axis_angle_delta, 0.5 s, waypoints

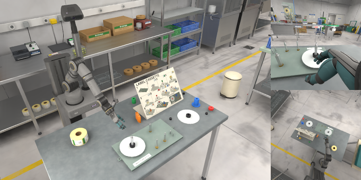R 569 161 105, 32 57 -76, 87 -48 0, 49, tips 13 9 104, 18 70 105, 4 70 105. Base. Camera 1472 -340 1062, -69 47 -55, 58 81 -4

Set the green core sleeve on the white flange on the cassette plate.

position: -16.4 12.1 -1.5; rotation: 0.82 -0.43 -0.37 7.3; gripper: 5.1; thumb: 0.0 -0.1 0.0; index: 0.0 0.2 0.0; middle: 0.0 0.1 0.0
base: 0.0 0.0 0.0
